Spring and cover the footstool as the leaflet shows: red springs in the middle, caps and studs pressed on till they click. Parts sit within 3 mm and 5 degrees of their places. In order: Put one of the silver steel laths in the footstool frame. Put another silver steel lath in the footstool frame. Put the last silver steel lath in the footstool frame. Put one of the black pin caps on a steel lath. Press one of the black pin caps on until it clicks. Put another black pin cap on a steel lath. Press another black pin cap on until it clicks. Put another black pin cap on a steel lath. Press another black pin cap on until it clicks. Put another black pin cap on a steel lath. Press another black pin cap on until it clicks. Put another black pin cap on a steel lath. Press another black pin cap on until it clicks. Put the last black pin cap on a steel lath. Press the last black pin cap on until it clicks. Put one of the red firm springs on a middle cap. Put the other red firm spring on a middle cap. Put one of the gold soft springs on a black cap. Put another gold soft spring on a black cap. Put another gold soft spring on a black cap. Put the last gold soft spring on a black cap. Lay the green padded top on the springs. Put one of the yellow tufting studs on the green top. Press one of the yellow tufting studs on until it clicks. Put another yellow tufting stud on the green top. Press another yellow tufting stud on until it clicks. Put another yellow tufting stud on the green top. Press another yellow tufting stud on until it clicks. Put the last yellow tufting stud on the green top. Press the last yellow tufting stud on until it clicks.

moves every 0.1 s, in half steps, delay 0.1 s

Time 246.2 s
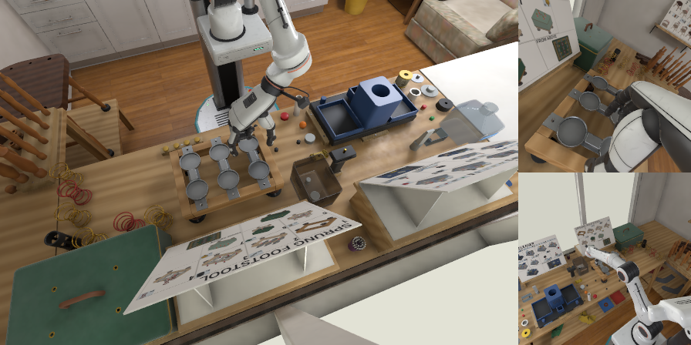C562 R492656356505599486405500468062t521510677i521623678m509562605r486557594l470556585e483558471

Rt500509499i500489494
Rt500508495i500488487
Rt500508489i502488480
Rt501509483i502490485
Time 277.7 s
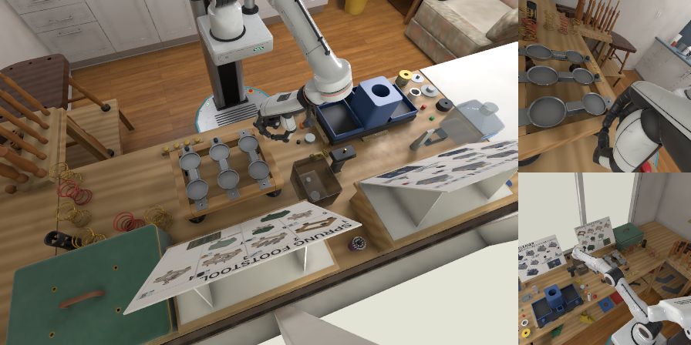C562 R509666371495599487410501544002t524549654i526582657m509564592r486559582l469559574e497580459

R458462442498464502500
R456472440498462500500
R454478436498462498500
R454484436498462498500
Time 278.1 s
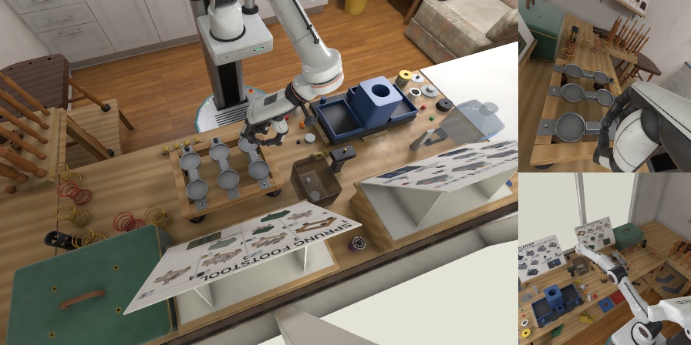C562 R500656357498599487401500513002t524549654i526582656m509564592r486561582l469559574e492576459

R454492434496462500500
R454496434496462500500
R454500434496462498500
R454504434496462498500
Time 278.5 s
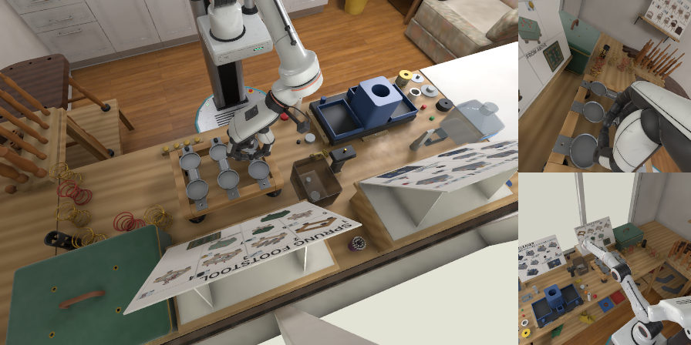C562 R490654342502599487401500484002t524549654i526582656m509564592r486561582l469559574e486575457

R454512434496462498500
R456524438496462498500
R461538445496462498500
R468550455496464498500
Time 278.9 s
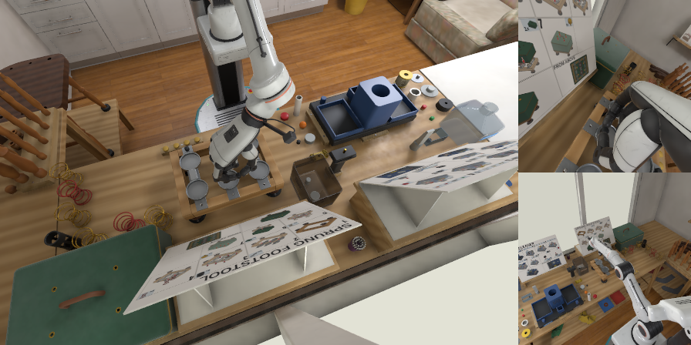C562 R480657328506599489410501456002t524549654i526582656m509564592r486561582l469559574e479577454

R479554472496468498500
R489550487496474498500
R496528496494486499500
R500508500496496498500
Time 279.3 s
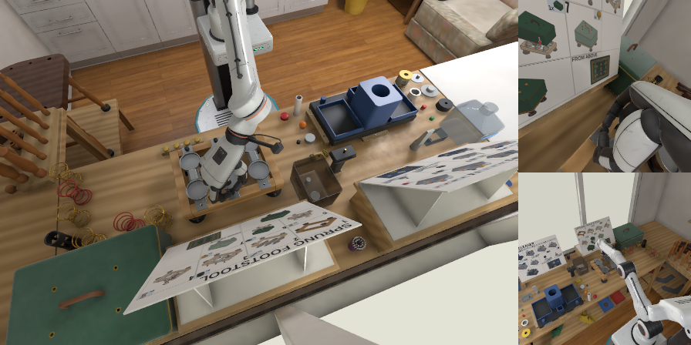C562 R476668321509599491424501435002t524549654i526582656m509564592r486561582l469559574e474579451

hold
hold
hold
hold
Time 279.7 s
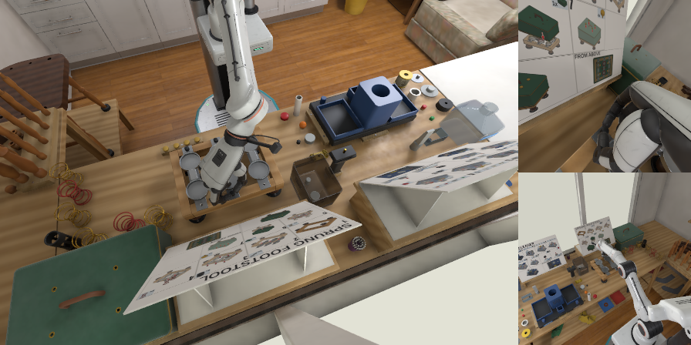C562 R476670321510599489425500434002t524549654i526582656m509564592r486561582l469559574e474579451

R501502506
R501506510
R501506508
R500506504
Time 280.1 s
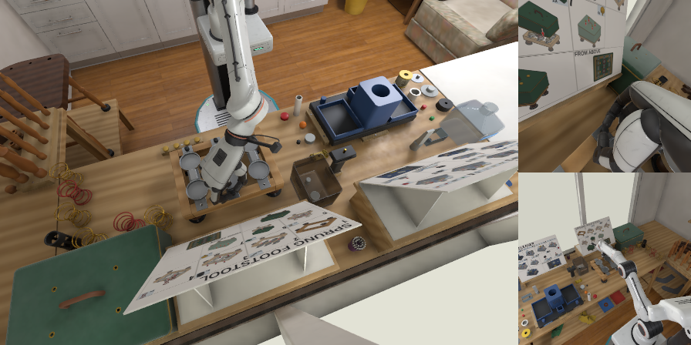C562 R476671322510599489425500434002t524549654i526582656m509564592r486561582l469559574e474578452

R500508502
R500508502
hold
hold
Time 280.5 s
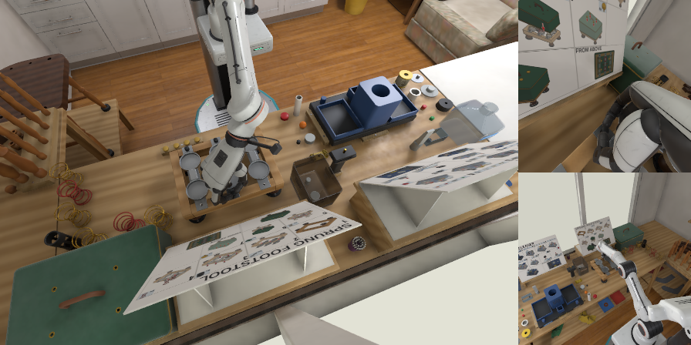C562 R476673322510599489425500434002t524549654i526582656m509564592r486561582l469559574e474579452

hold
Rt501502499i500498499
Rt499500500i500499500
Rt500499500i500501500
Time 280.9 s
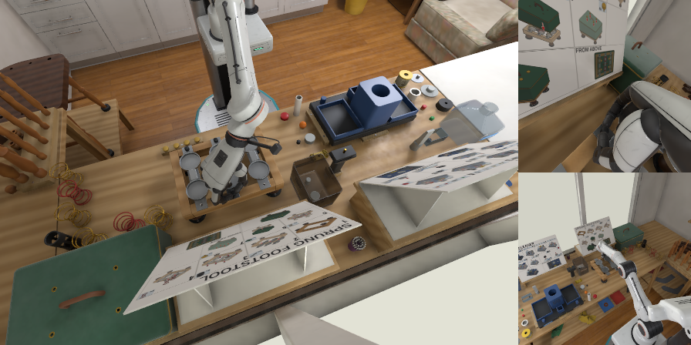C562 R476673322510599489425500434002t524549654i526582656m509564592r486561582l469559574e474579452

Rt500498500i500502500
Rt501498500i500502500
Rt501497500i500503500
Rt500495500i499507500m500499505r500499502l500499502
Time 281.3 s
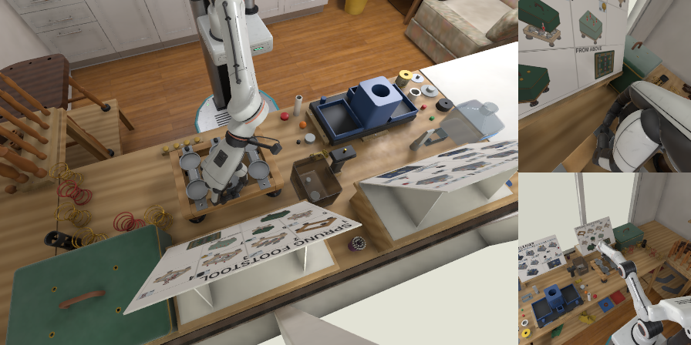C562 R476672322510599489425500434006t524547654i526584657m509564592r486561582l469559574e474579452

Ri499506500m500499508l501496504
Rm500499510r500496506l501497505
Rm500499507r500496506l501498505
Rm500500505r500497505l500500502
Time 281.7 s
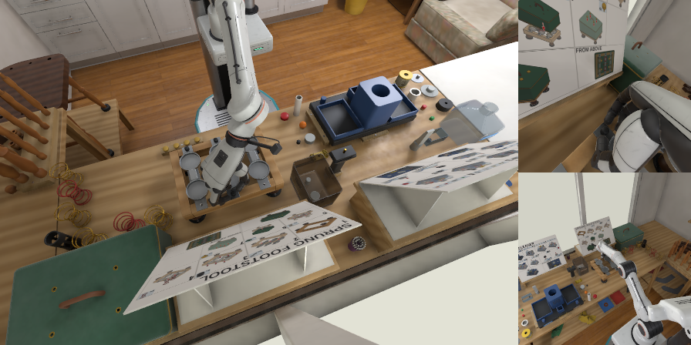C562 R476673322510599489425500434013t524542654i525591657m509562602r486557587l470555579e474579452

Rr500500503l501500502
Rr500500503l501500503
hold
Rr500501502l500500502
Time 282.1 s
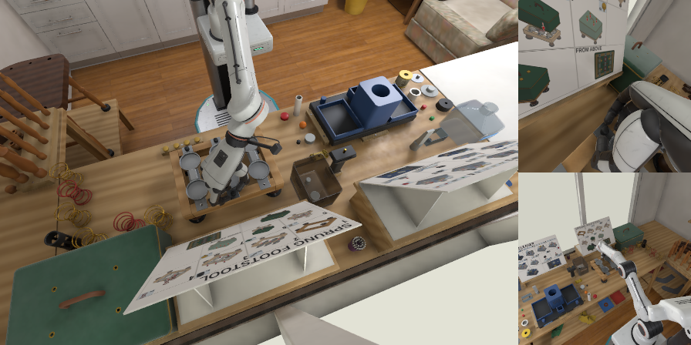C562 R476672322510599489425500434013t524542654i525591657m509562605r486556592l470555582e474579452

Rr500501502l500500502
R500490502
R500476502
R496472496502500502500
R487482489509500507500
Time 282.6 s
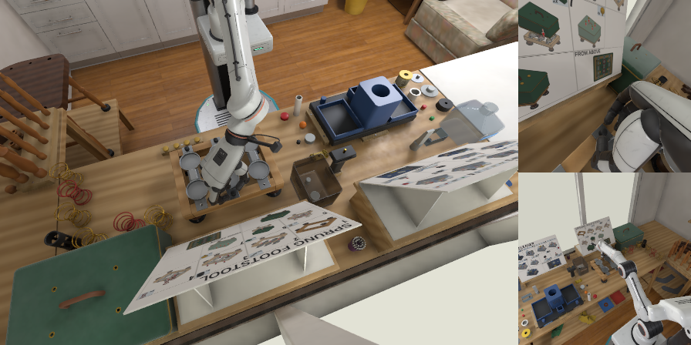C562 R476669322509599489425500434013t524542654i525591657m509562605r486557594l470555585e474578452

R480494484513500511500
R480498482513498513500
R485498487511498511500
hold
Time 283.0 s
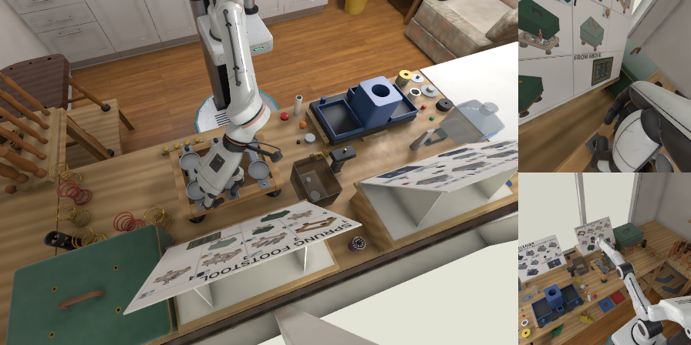C562 R472668319503600497425500433013t524542654i525591657m509562605r486557594l470555585e475587447

hold
hold
R500498502
R500504502
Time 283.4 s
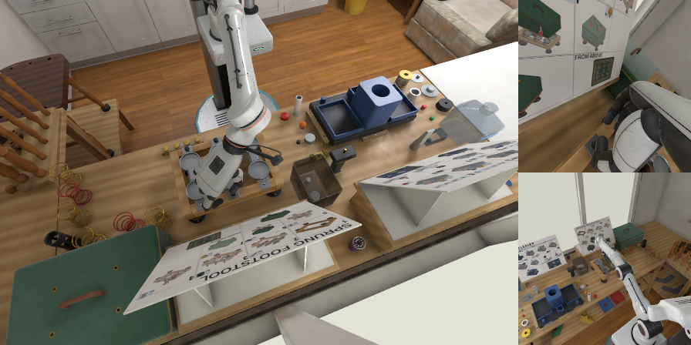C562 R471668318500600500426500433013t524542654i525591657m509562605r486557594l470555585e475591446

R500510502
R500516502
R500520502t500500501
R500524502
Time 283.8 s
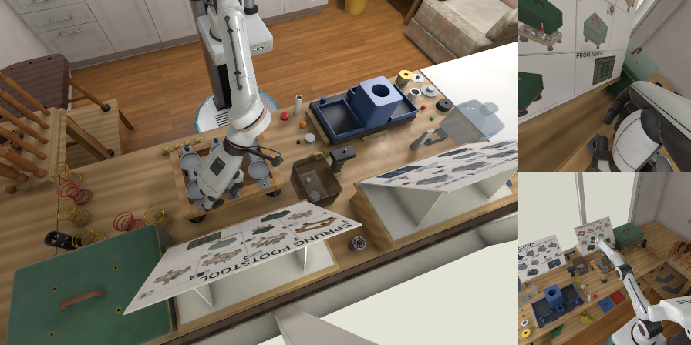C562 R472670318500600499426500433013t524543653i525591657m509562605r486557594l470555585e475592445

R498524502
Rt502499503
R498526504t502499504
hold
Rt503498505
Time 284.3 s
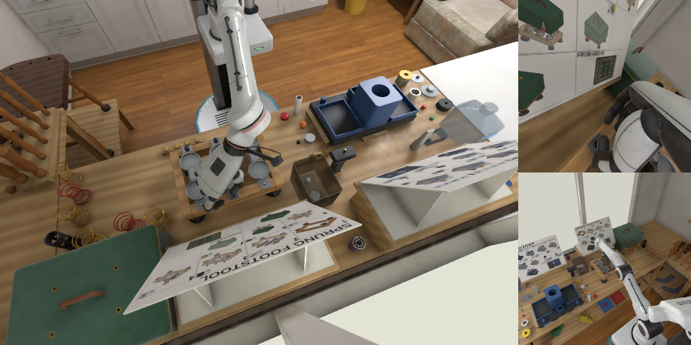C562 R472670318501600499426500433012t523543652i525591657m509562605r486557594l470555585e475592445

R496526502
Rt503497506
hold
R500494500
R500486502t504497505
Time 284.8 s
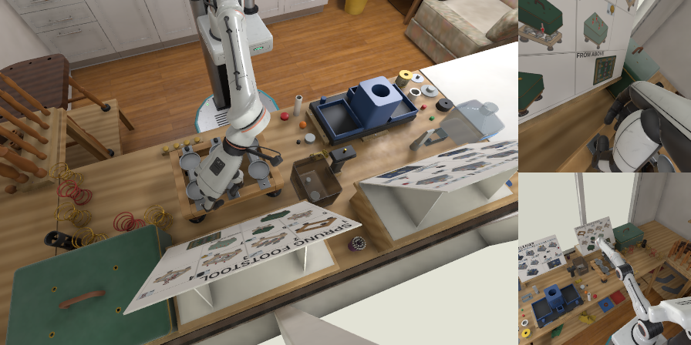C562 R472670318501600499426501433012t523543654i525591657m509562605r486557594l470555585e475592445

R499480516
R496470543t500500499
R496466565t498501497
R495472581
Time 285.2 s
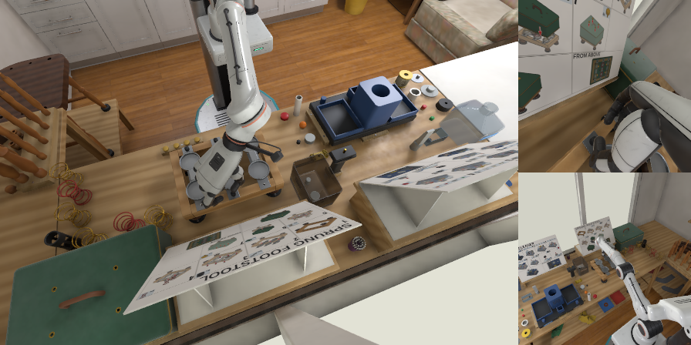C562 R471666321500600500426500433015t527541658i525591657m509562605r486557594l470555585e475584448

R496480587
R494482583t499500499
R493486573
R495490559
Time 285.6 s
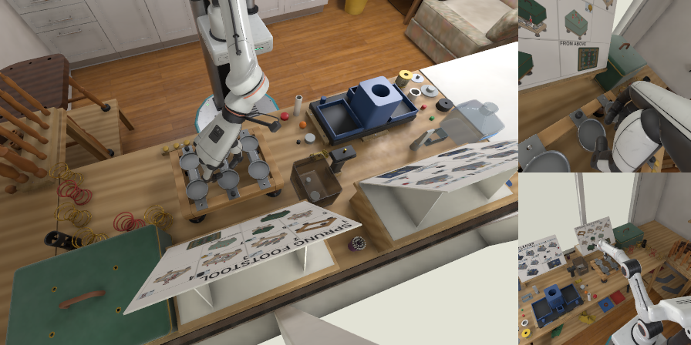C562 R471661339500600498426499433014t525542655i525591657m509562605r486557594l470555585e473564462

R496494541
R498496520
hold
hold
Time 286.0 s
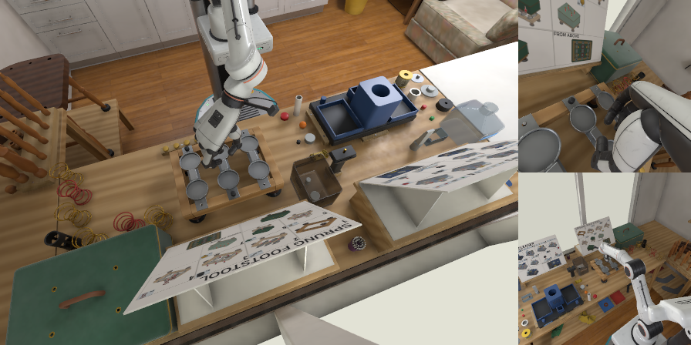C562 R470660348500600498426499433014t524542655i525591657m509562605r486557594l470555585e472557469

hold
B502498500
B508492499
B519483497
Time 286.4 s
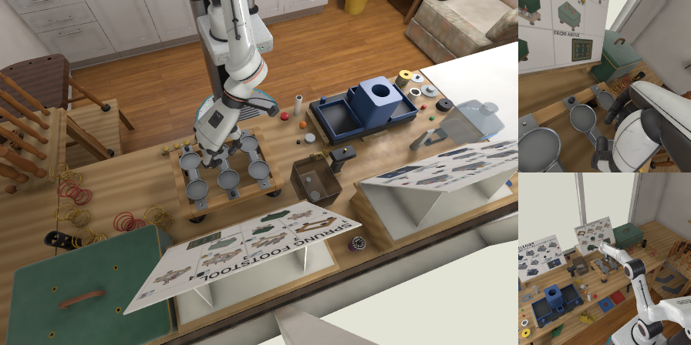C562 R470660348500600499426500433014t524542655i525591657m509562605r486557594l470555585e472558468

B529474495
B537467494
B542462493
B543461493
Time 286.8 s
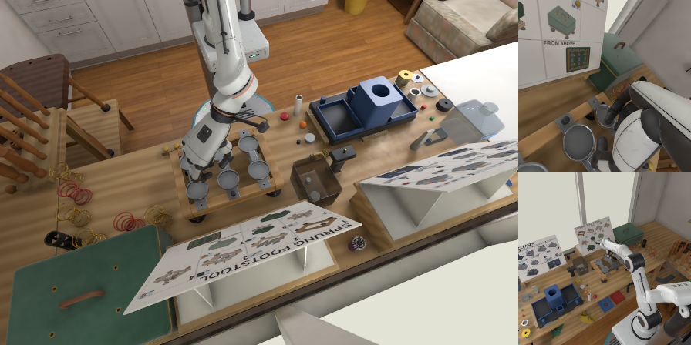C562 R462660333500600499425499434014t524542655i525591657m509562605r486557594l470555585e466558453

B539464493
B534468494
B526476495
B516486497
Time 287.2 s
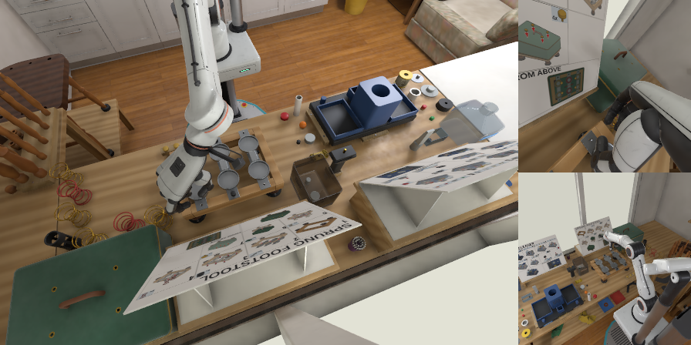C562 R450660313500600500423500436014t524542655i525591657m509562605r486557594l470555585e455558431

hold
hold
hold
hold
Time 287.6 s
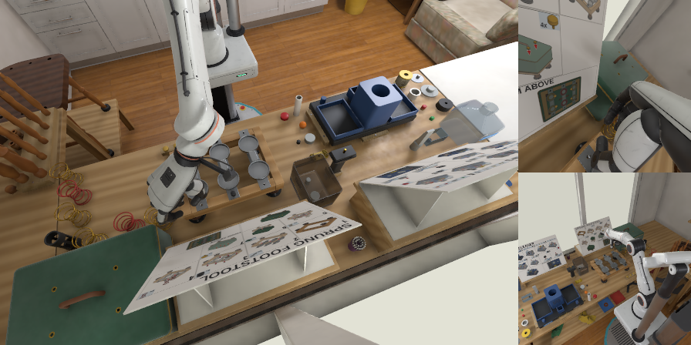C562 R446660306500600500423500436014t524542655i525591657m509562605r486557594l470555585e453557426

R500500500
E512506
E536518
E560531
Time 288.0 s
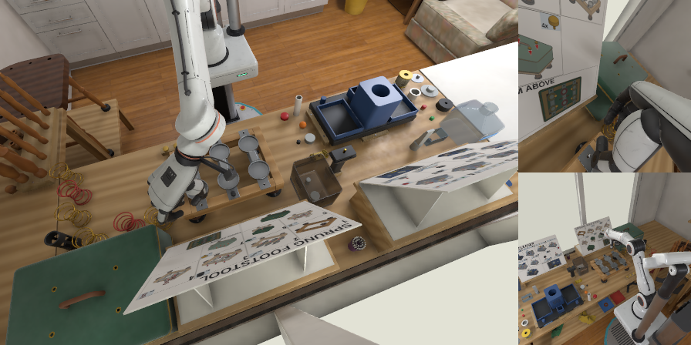C562 R446660306500600500423500436014t524542655i525591657m509562605r486557594l470555585e453558426

E569536
E556529
hold
hold
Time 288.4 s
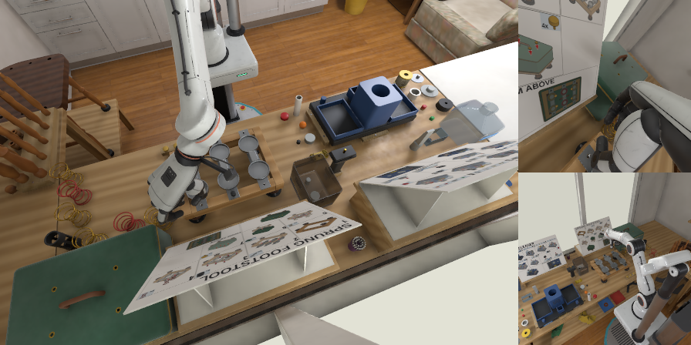C562 R446660306500600500423500436014t524542655i525591657m509562605r486557594l470555585e453558426

hold
hold
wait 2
R503496505500498500500
R522488522500490500500
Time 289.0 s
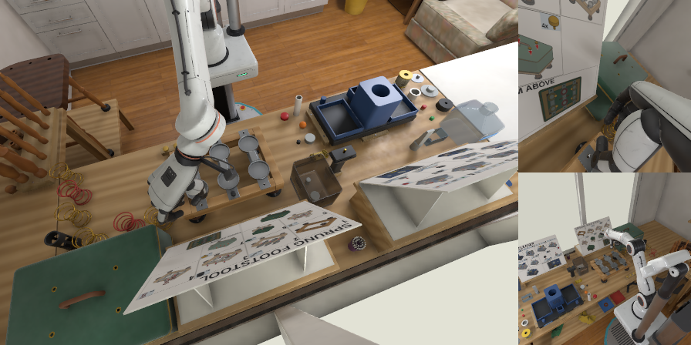C562 R446660306500600500423500436014t524542655i525591657m509562605r486557594l470555585e453558426

R547480543500482500500
R566486561500476500500
R576500571500474500500
R580508574500474498500
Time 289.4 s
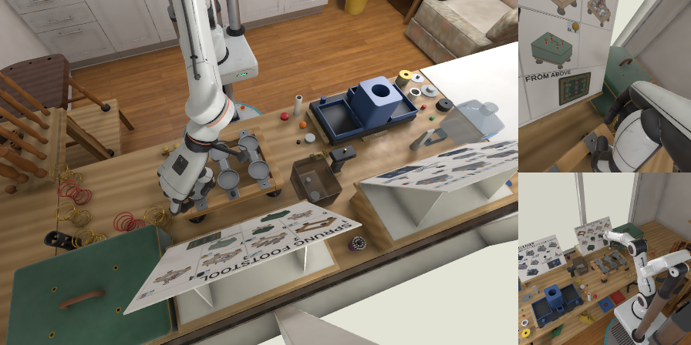C562 R453657312500600499430500429014t524542655i525591657m509562605r486557594l470555585e454551434

R580510574500472498500
R580512574502470498500
R580514574502472498500
R576514571502474498500
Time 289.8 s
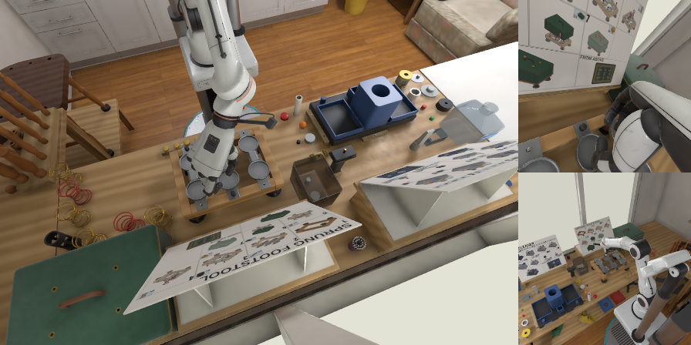C562 R473660330500600499449499414014t524542655i525591657m509562605r486557594l470555585e457544446

R578514572502472498500
R578512572502472498500
R578512572502472498500
R578514572502472498500
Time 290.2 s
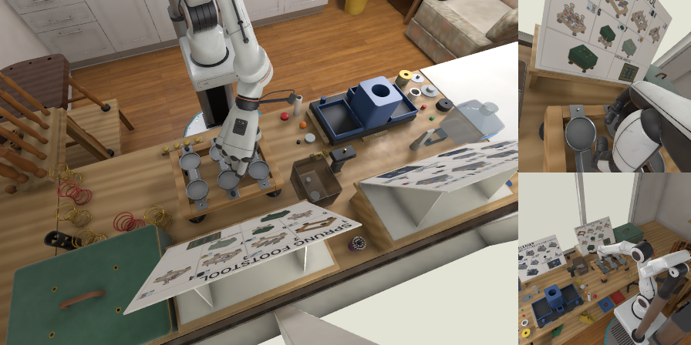C562 R490663346499600499468499405014t524542655i525591657m509562605r486557594l470555585e459541455

R578516572502472498500
R578516572502472498500
R576516571503472496500
R577520569502472498500
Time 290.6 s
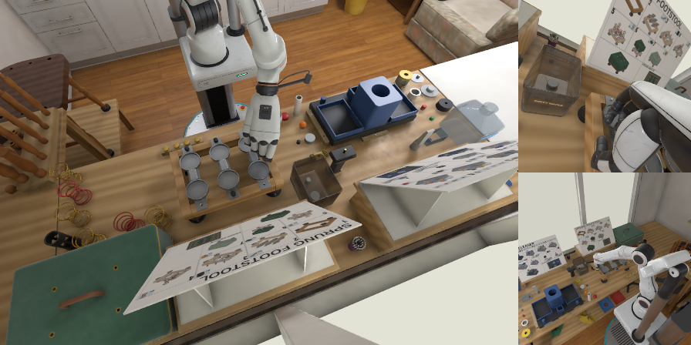C562 R508667362499600499489499401014t524542655i525591657m509562605r486557594l470555585e460539462

R577526569502472498500
R575538567502472498500
R570548562501470496500
R556560551501472496500
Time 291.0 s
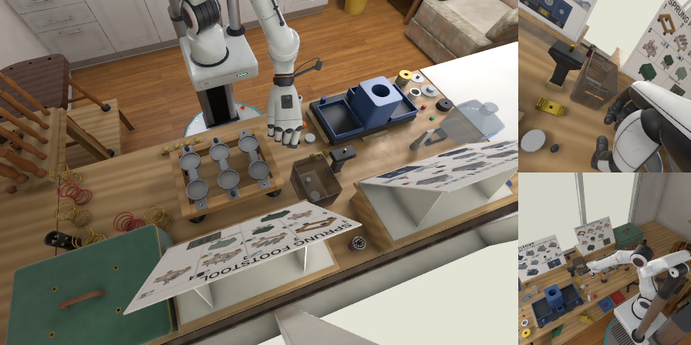C562 R525673377499600499510499401014t524542655i525591657m509562605r486557594l470555585e464539464

R542568538502476498500
R524564523502480498500
R510552512501486496500
R501528504501492496500
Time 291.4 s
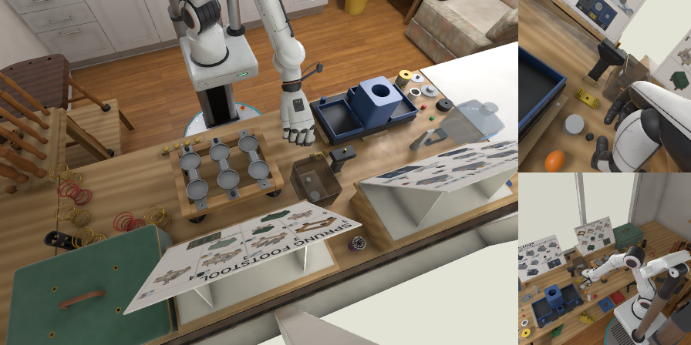C562 R536687386499600500529500404014t524542655i525591657m509562605r486557594l470555585e473543460

hold
hold
hold
hold
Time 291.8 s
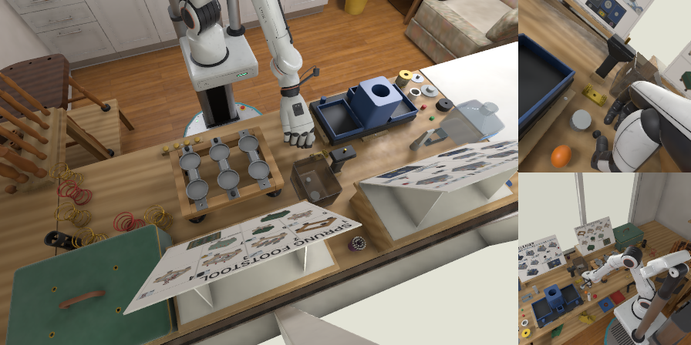C562 R536691386500600500532500405014t524542655i525591657m509562605r486557594l470555585e474544458

hold
R496498499
hold
R498498500
R498498500
hold
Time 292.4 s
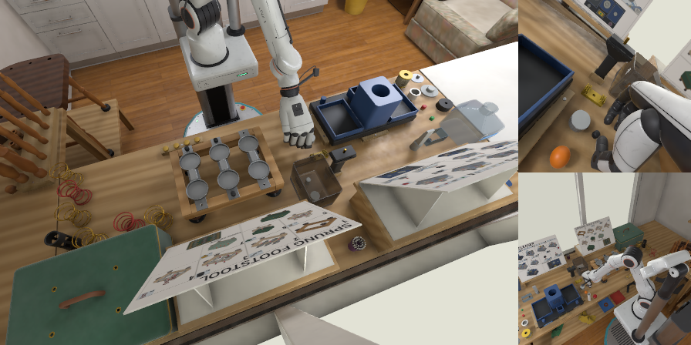C562 R536691386500600500532500405014t524542655i525591657m509562605r486557594l470555585e474544458

hold
R500510502
R501522504500502500500
R501526504
R500522502
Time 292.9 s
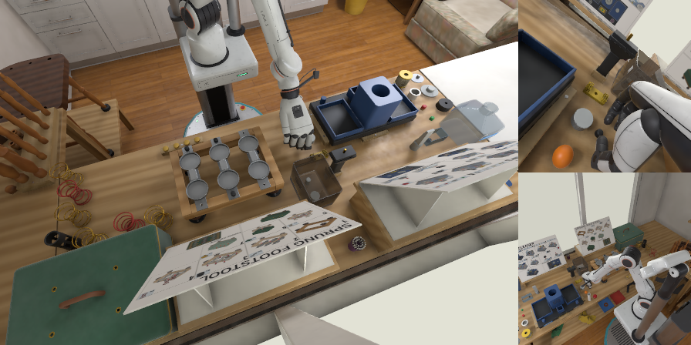C562 R536693386500600500532500405014t524542655i525591657m509562605r486557594l470555585e476546456

R498516502
R498510502
R498504500
R498500500
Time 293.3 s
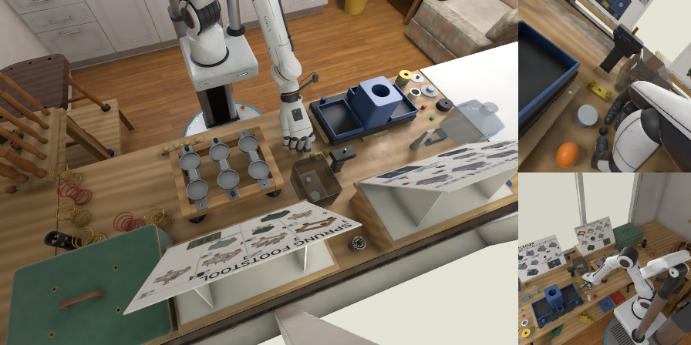C562 R536698386500600500531500405013t524542655i525591656m509562605r486557594l470555585e478548454

hold
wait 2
Rt500503500i500498500
Rt500505500i500495500
hold
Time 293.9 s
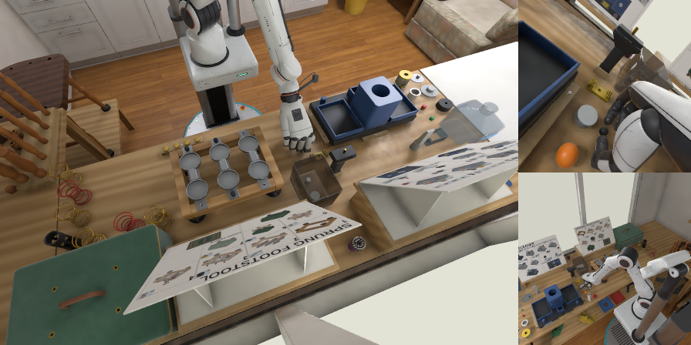C562 R536698386500600500531500405011t524543655i525590656m509562605r486557594l470555585e479548454

Rt500503500i501495500
Rt500502500i501495500
Rt500502500
Rt500503500i500496501
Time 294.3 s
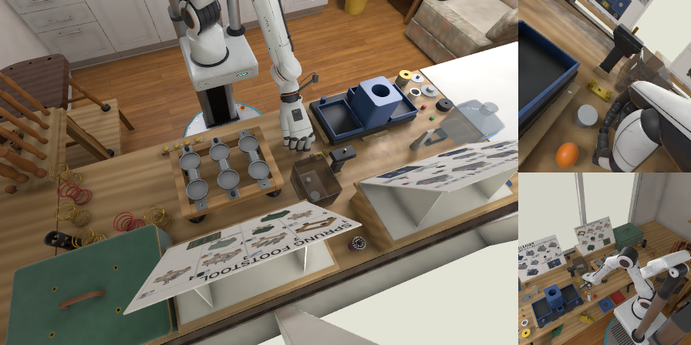C562 R536698386500600500531500405005t524547655i526584656m509562605r486557594l470555585e479548454

Rt500500499i500499500
Rt500502498i500498498m500500498r500501497l500501498
Ri500498498m500499495r500500496l501501496
R498496502t500504499i500496499r500500496
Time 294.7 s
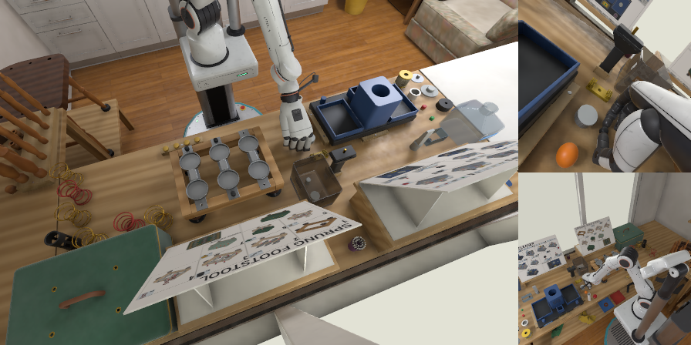C562 R536698386500600500531500405003t524548654i526582656m509562604r486557592l470556583e479548454

R498486502m500500495r500500496l501501496
R498472500m500500495r500500496l501501497
R497452495500510500500m500500496r500501496l500501497
R493438493500520500500m500500496r500501496l500501497
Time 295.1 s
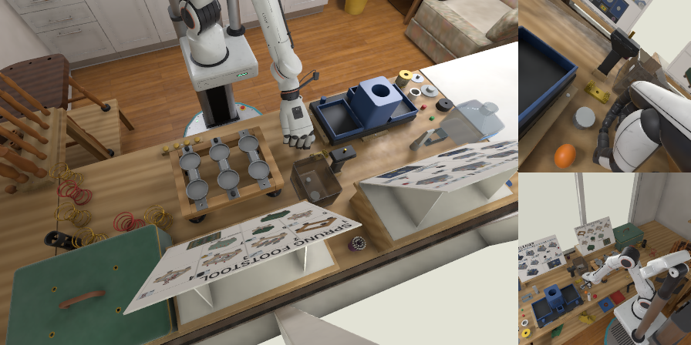C562 R536694386500600500530500405002t524549654i526581657m510562597r486557587l470557578e477546456

R482424486500526500500m500501496l500501497
R470412476500532502500r499501497l500501497
R454414465502536502500
R439430454502536500500m500501499r499502498
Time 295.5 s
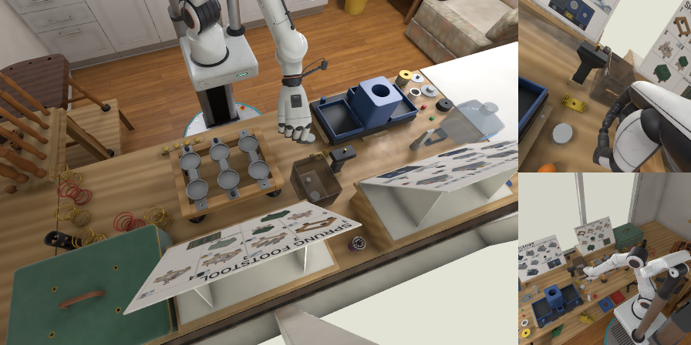C562 R532676382501600499509499400002t524549654i526581657m510563592r486558583l469558575e469541463

R427446442502536500500
R422460437502536502500
R419472432499538504500
R417480432500538502500
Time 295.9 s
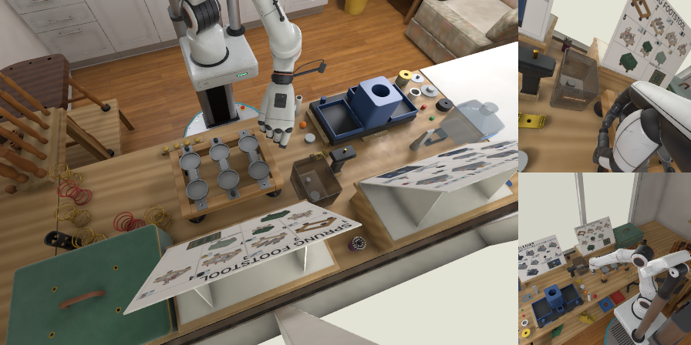C562 R516666369501600501481501402003t524549654i526581657m510563592r485560581l469559574e463539464

R414486429500538502500
R415490431497536504500
R415490431497536504500
R413490431498538502500
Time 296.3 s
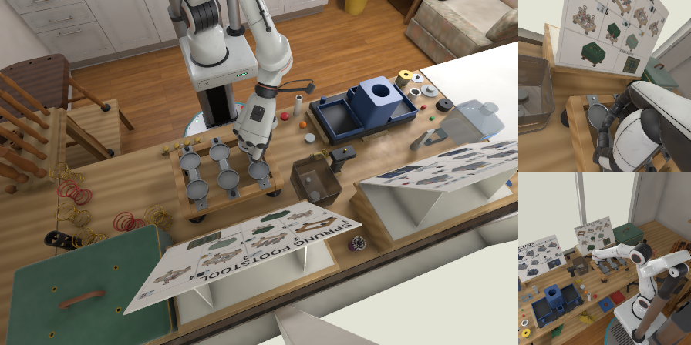C562 R500663356501600501458501409003t524549654i526581657m510563592r485560581l469559574e462540458

R414490429498538502500
R416490429499538504500
R414490429499538504500
R413494431497538504500
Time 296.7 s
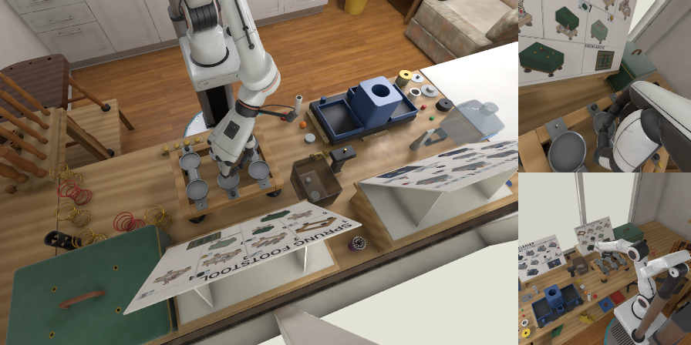C562 R480661338501600501431501428003t524549654i526581657m510563592r485560581l469559574e461544448

R415498431497536504500
R417502432498536502500
R421510434498536502500
R424520439499534504500
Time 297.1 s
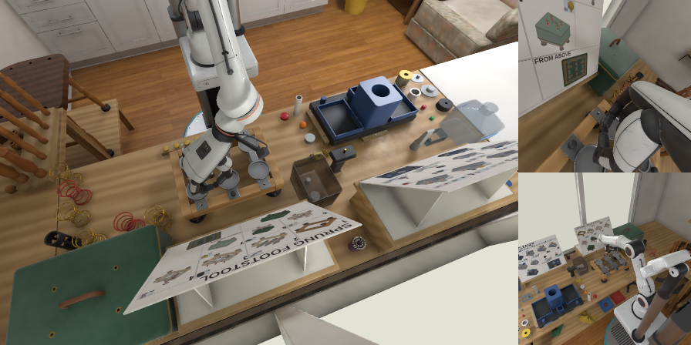C562 R461661323501600501414501449003t524549654i526581657m510563592r485560581l469559574e460552435

R443532455499528504500
R464540473498522502500
R482532488498514502500
hold
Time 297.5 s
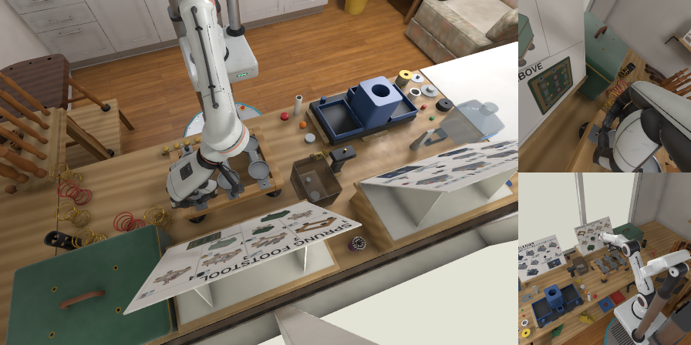C562 R451668314501600501405501467003t524549654i526581657m510564592r485560581l469559574e458563422

hold
hold
hold
hold
Ri501496498
